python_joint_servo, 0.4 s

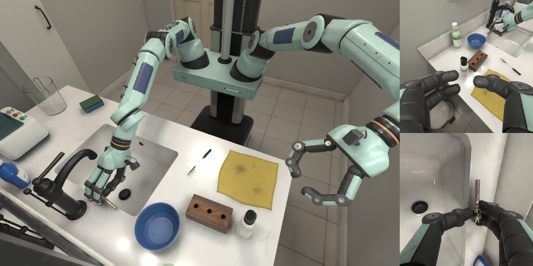R joints -22 77 -20 35 -38 45 23, 953 -44 17, 65 -10 -75, 76 -2 65, 12, tips 0 3 167, 15 33 181, -15 41 181. L joints 25 45 -8 36 5 96 -18, 779 486 218, 50 -53 -69, -69 -72 4, 26, tips 0 25 158, 15 -24 160, -15 -23 160. Torso joints 448. Camera 1063 386 649, -58 -31 -75, -44 90 -3
right.servo_j([-0.383, 1.341, -0.344, 0.618, -0.662, 0.792, 0.398])
right.gripper.move(0.012)
right.move_thumb(0.000, 0.003, 0.167)
right.move_index(0.015, 0.033, 0.181)
right.move_middle(-0.015, 0.041, 0.181)
left.servo_j([0.443, 0.789, -0.131, 0.624, 0.090, 1.675, -0.308])
left.gripper.move(0.026)
left.move_thumb(0.000, 0.025, 0.158)
left.move_index(0.015, -0.024, 0.160)
left.move_middle(-0.015, -0.023, 0.160)
torso.move(0.448)

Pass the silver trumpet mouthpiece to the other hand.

right.servo_j([-0.440, 1.259, -0.334, 0.669, -0.644, 0.910, 0.389])
right.gripper.move(0.000)
right.move_thumb(0.000, 0.010, 0.163)
right.move_index(0.015, 0.023, 0.179)
right.move_middle(-0.015, 0.026, 0.178)
left.servo_j([0.373, 0.601, -0.160, 1.040, 0.237, 1.368, -0.069])
left.move_thumb(0.000, 0.024, 0.158)
left.move_middle(-0.015, -0.024, 0.160)
